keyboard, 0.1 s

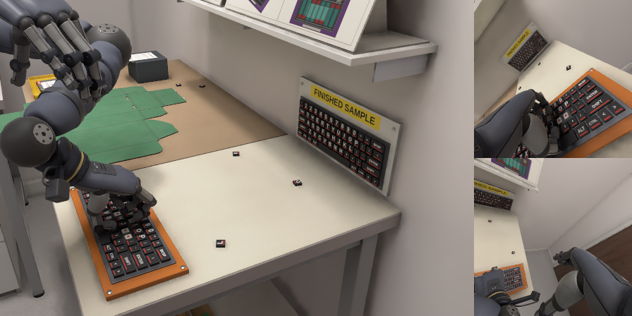R -218 172 514, 0 100 0, 95 0 -32, 96, tips 15 -12 123, 21 106 124, 4 106 125, -13 107 122, -28 104 102. L -194 465 618, 2 99 10, -89 7 -45, 16, tips 17 -25 106, 17 -68 108, 6 -44 74, -10 -41 65, -22 -40 58. Base. Camera 485, 0 47 88, 100 0 0

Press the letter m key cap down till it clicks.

L> f5 x1
